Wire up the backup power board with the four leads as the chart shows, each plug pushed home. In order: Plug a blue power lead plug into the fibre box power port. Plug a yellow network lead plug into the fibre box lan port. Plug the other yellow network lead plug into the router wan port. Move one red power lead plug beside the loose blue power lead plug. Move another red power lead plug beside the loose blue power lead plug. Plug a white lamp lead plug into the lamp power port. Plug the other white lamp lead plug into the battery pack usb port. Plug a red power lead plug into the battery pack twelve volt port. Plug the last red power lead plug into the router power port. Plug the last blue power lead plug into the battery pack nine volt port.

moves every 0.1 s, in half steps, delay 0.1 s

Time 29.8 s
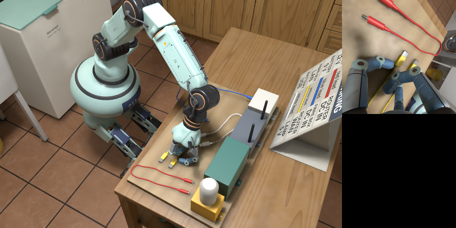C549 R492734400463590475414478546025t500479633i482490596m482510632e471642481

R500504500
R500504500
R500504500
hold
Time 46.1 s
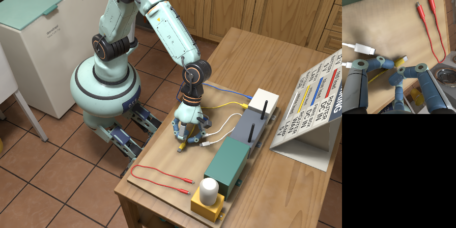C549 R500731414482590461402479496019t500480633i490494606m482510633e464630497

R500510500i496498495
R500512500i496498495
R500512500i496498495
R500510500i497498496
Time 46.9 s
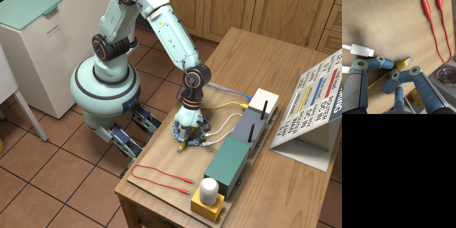C549 R500735414481590461402479497025t500480633i482490596m482510633e465631496

R500504500
R500504500
R500500500
hold
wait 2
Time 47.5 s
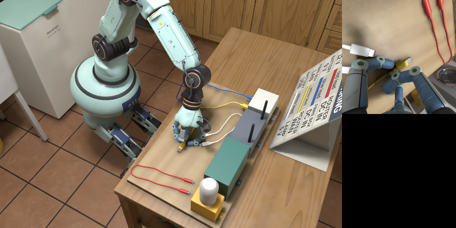C549 R500735414481590461402479497025t500480633i482490595m482510633e466631496

hold
hold
hold
R500498500
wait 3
Rt500505505m504497502
hold
Rt500506504m504498502
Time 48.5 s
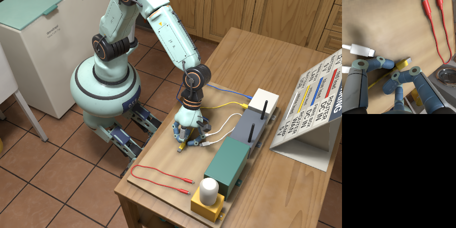C549 R500735414481590461402479497024t500481634i482490595m483510633e465631496

Rt500506503m505498501
Rt500507502m505497500
Rt500509500m506497499
Rt500511496m506496498
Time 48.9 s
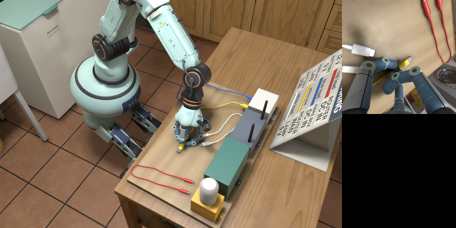C549 R500734414482590461402479497014t500489638i482490595m488507636e465631496

Rt500513493m506496497
Rt500513493
Rt500513492
Rt500513492
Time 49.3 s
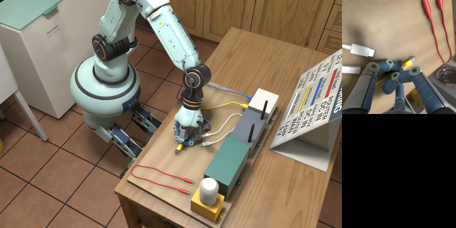C549 R500735414481590461402479497008t500497637i482490595m491509636e465631496

Rt500513491m505492496
R500496500t500513491
R502476503t500513491
R506452508501498502500
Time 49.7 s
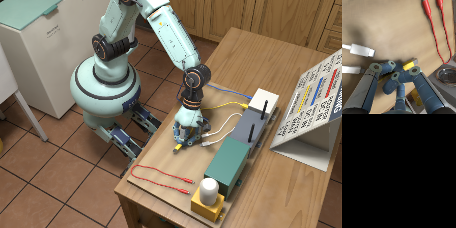C549 R500734414481590461402478497009t500501637i482490595m490512637e465630496

R514438517504486502500
R524436527510472503500
R529446533515460503500
R531458536518450506500
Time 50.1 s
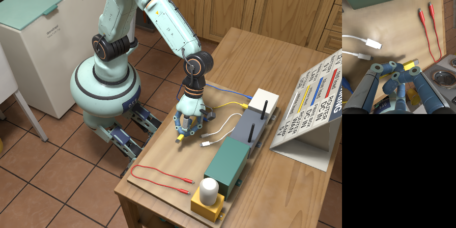C549 R503722418484591462404478486010t500502637i482490595m490513637e461627501

R537468540517442505500
R541476542515442503500
R541482542514442502500
R541488542513442500500
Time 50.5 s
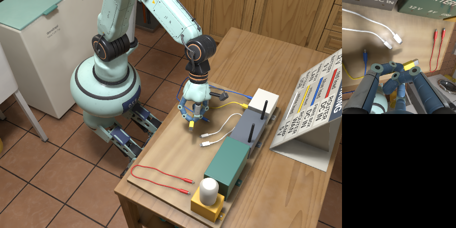C549 R511715427495595469419478446010t500502637i482490595m490513637e458625505

R544496542510440500500
R546502542509440498500
R547510539505440496500
R547516537503438495500
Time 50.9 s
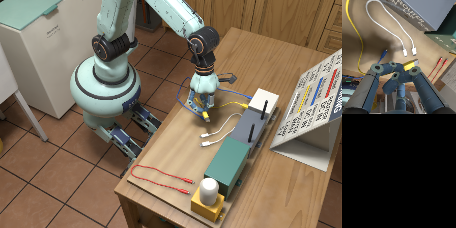C549 R523714437509597477455484412010t500502637i482490595m490513637e457624508

R547522534502438493500
R548530528501440494500
R546542520499448493500
R543548512498456491500
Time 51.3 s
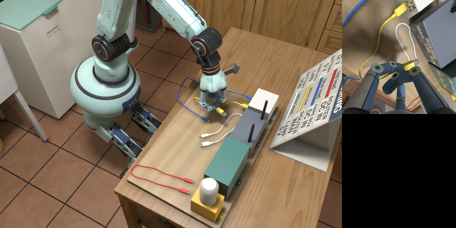C549 R532719443520597484493485401010t500502637i482490595m490513637e459625507

R532546502498474494500
R522534495
R512520496500498500500
hold
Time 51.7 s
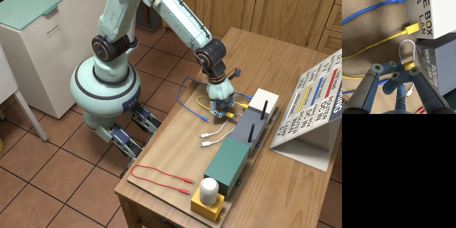C549 R540728444526596487513484402010t500502637i482490595m490513637e465628503

hold
hold
R506500501496498501500
R511498501492496503500
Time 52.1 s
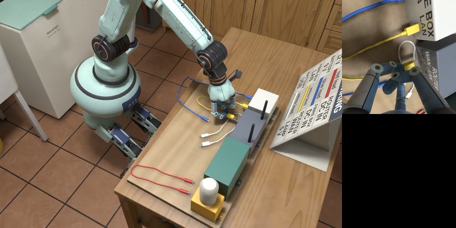C549 R540729444526596488513484402010t500502637i482490595m490513637e465628502

R512498503492496503500
R508498501492496503500
R504500499
R503500500
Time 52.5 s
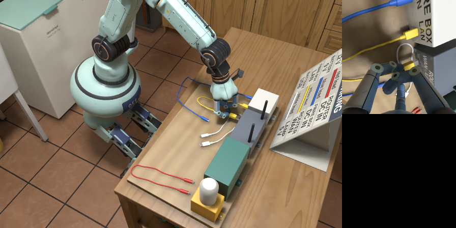C549 R542728445524596483516479404010t500502637i482490595m490513637e466629503

hold
hold
hold
R504498499501498502500
R509496498503496500500
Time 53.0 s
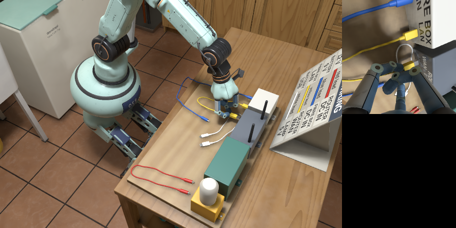C549 R543728445524596483517478404010t500502637i482490595m490513637e466629503

R509498498
R504500499
hold
R502500499
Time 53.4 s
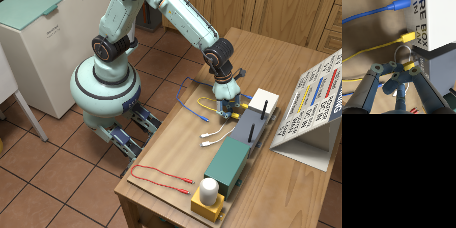C549 R544728444524596484519480404010t500502637i482490595m490513637e467630502

hold
R500502497
hold
R500502497
R500502497
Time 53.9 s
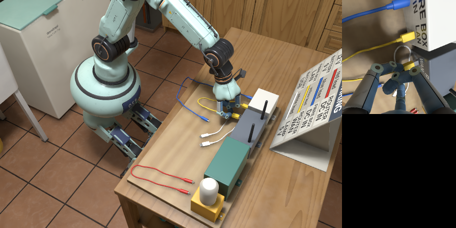C549 R544728444524596484519480404010t500502637i482490595m490513637e468630502

R500504497
hold
R499502498
R499502498
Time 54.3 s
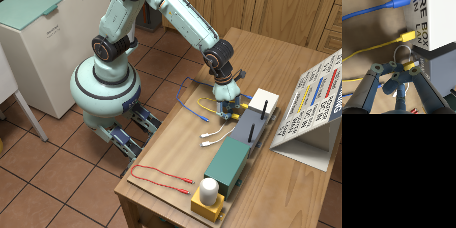C549 R544729444524596484519480404010t500502637i482490595m490513637e468630502

R500504497
hold
hold
R501498502
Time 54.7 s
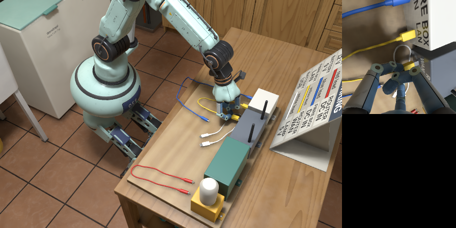C549 R544729443524596484519480404010t500503637i482490595m490513637e468630501

R504496502
R506496501
R504498499
hold
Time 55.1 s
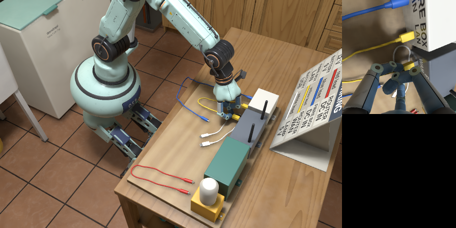C549 R545729443524596484519480404010t500502637i482490595m490513637e468630501

hold
R497500502
R492500506
R489500506
R491500505
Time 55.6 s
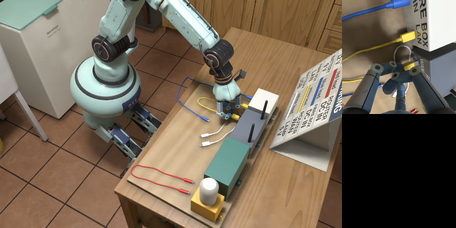C549 R544729444524596484519479404010t500502637i482490595m490513637e467629502

hold
hold
hold
R503498500500500503500
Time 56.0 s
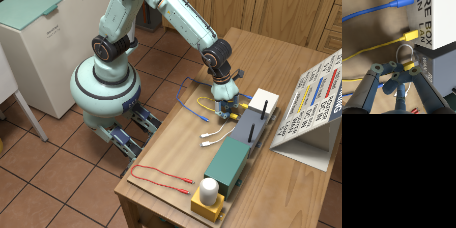C549 R543729444524596484519480404010t500502637i482490595m490513637e467629502

R504494499
R506496498500498503500
R505498496
hold
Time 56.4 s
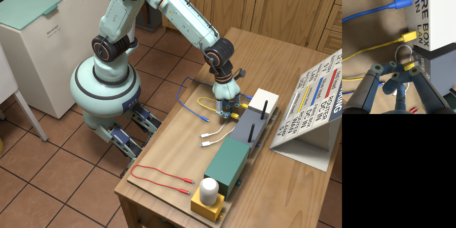C549 R544728444522596484520480404010t500502637i482490595m490513637e468630502

R502500499
R502500499
hold
R500502497
hold
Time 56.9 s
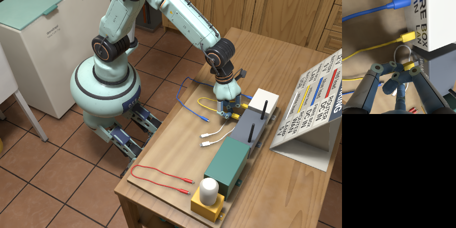C549 R544728444522596484520480404010t500502637i482490595m490513637e468630502

R499504498
hold
R500502497
R500502497
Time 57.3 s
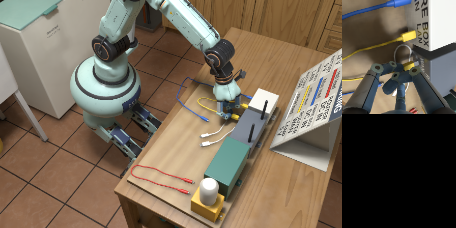C549 R544729443522596484520480404010t500502637i482490595m490513637e468630502

hold
R502504499
R500504497
hold
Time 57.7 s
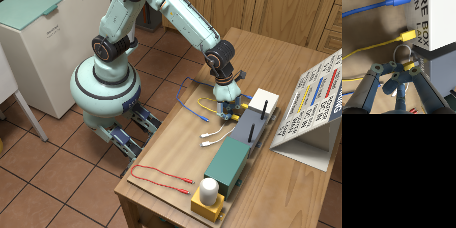C549 R544729443522596484520480404010t500502637i482490595m490513637e469630501

R502500499
R504498502
R504496502
R504496499
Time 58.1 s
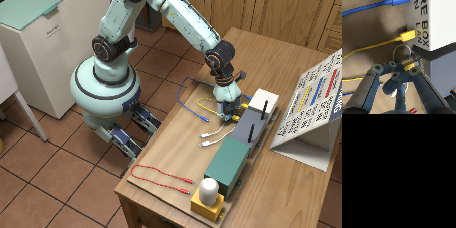C549 R544729443522596484520480404010t500502637i482490595m490513637e469631501

hold
hold
hold
R497500502
R492500506
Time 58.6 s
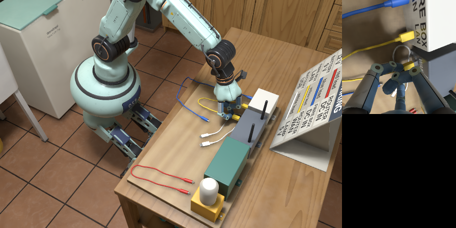C549 R545729443522596484520480404010t500502637i482490595m490513637e469630501

R491500507
R492500506
hold
hold
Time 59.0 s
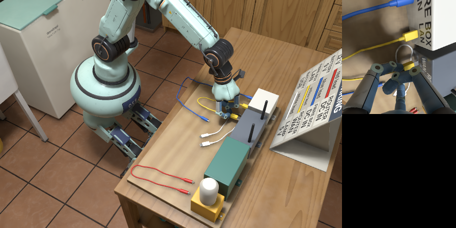C549 R543729444522596484520480404010t500502637i482490595m490513637e467630502

hold
R500496500
R503490500499498498500
R506488501498496497500
R504494499
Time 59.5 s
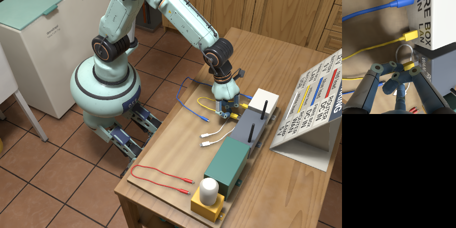C549 R543728444523596484521479404010t500502637i482490595m490513637e467629503

R503498498
hold
R502500499
R502502499
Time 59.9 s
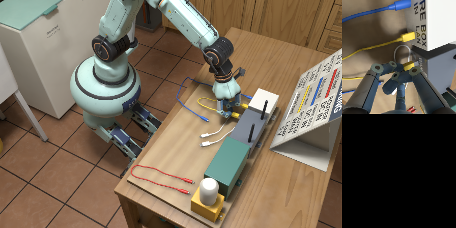C549 R544727444524596484521478405010t500502637i482490595m490513637e467629503

hold
R500502497
R500502497
R500504497
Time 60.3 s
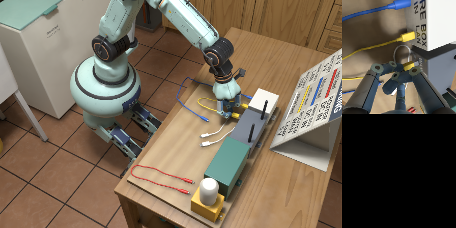C549 R544727444524596484521478405010t500502637i482490595m490512637e467629502

hold
R500502497
R500502497
R500504497
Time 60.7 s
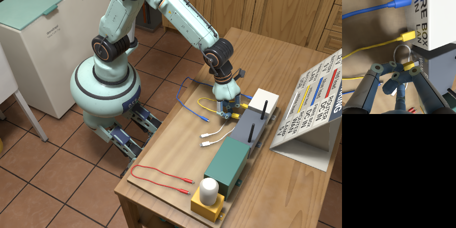C549 R544728443524596483521478405010t500502637i482490595m490512637e467630502

hold
R499502498
R502500499
R503498500
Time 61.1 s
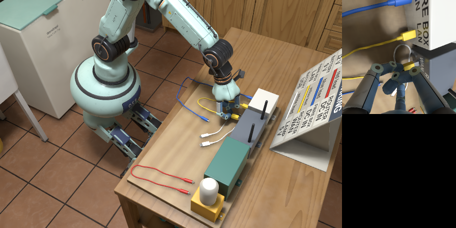C549 R544729443524596484521478405010t500502637i482490595m490512637e468630502

R504496502
hold
R504498499
hold
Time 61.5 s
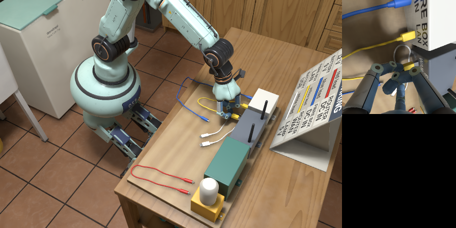C549 R544728443524596484521478405010t500502637i482490595m489512637e468630502

hold
R497500502
R494500505
R492500506
R494500505
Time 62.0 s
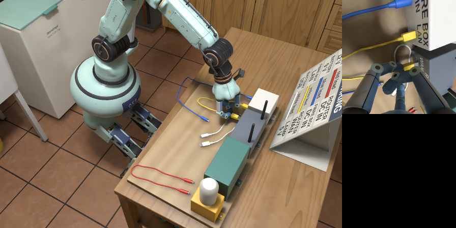C549 R544728444524596483521478405010t500502637i482490595m489512637e467629502

hold
R498500501
hold
hold
R502498499501500502500
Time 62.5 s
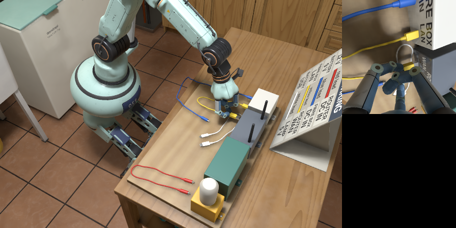C549 R543728445524596484521478405010t500502637i482490595m489512637e466629503

R504498499502494506500
R509498498503490510500
R509498498502492509500
R506498498
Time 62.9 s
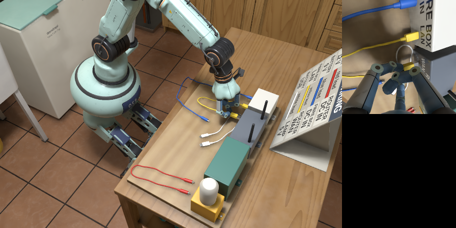C549 R543728444520597486526481405010t500502637i482490595m489512637e468630502

hold
R500502500
hold
R500502497
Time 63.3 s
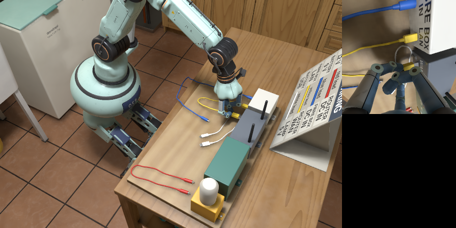C549 R544728444519597486527481406010t500502637i482490595m489512637e469631501

R500502497
R500504497
hold
R500502497
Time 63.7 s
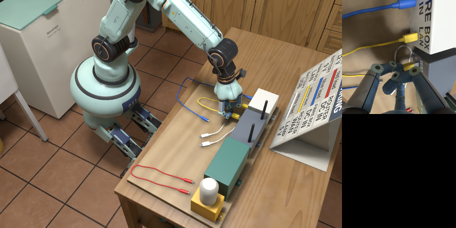C549 R544728444519597486527481406010t500502637i482490595m489512637e469631501

R500502497
R500504497
hold
R500502497
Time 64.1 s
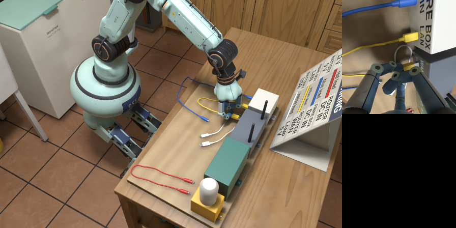C549 R544729443519597486527481406010t500502637i482490595m489512637e470631500

R499502498
hold
R501498502
R504496502
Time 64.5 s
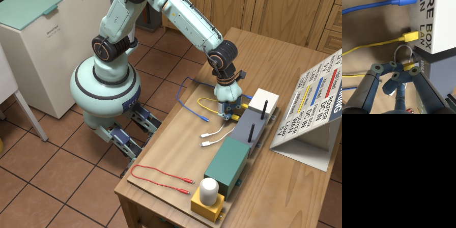C549 R544729443519597486527481406010t500502637i482490595m489512637e470631500

R506496501
R504498499
hold
hold
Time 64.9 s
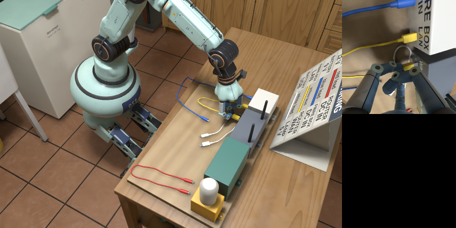C549 R545729443519597486527481406010t500502638i482490595m489512637e470631500

R502498499496500495500
R502498499493500488500
R502496499490502485500
R503498498489504483500
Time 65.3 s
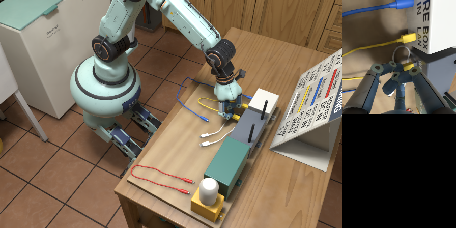C549 R545728443524596483526477406010t500502638i482490595m489511637e469630501

R505498496492504486500
R506498495495506494500
R509498493499506498500
R509500495500506500500
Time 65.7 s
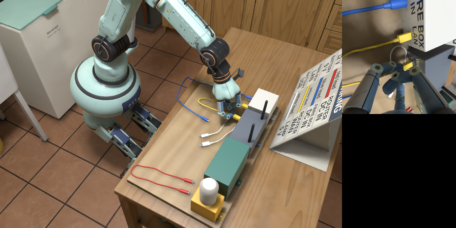C549 R546728443530593477520471407009t500502638i482490595m489511637e466628503

R509498493
R509498493499502498500
R511498491
R513500490
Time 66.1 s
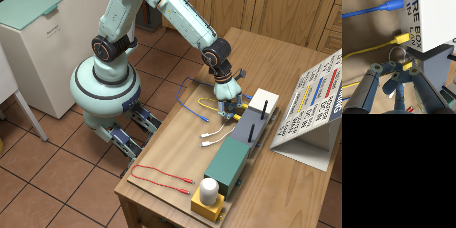C549 R546728442530593477518471406008t500500639i482490595m488510637e467629503

R511500488
hold
Rt500510492
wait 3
R505502491
